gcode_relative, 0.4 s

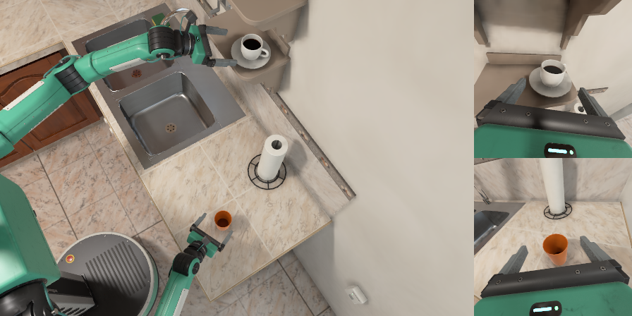R 623 -201 145, 81 37 -45, 42 -91 -1, 110. L 889 171 609, 89 -29 -34, -31 -95 0, 110. Camera 471 -452 1519, 25 30 -92, 84 -54 5

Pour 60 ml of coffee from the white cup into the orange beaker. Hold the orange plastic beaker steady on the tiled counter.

T1 G91 G1 X11.9 Y5.3 Z-15.4 A0.2 B-0.3 C-0.4 S110.0
T2 G91 G1 X11.3 Y-4.0 Z-2.3
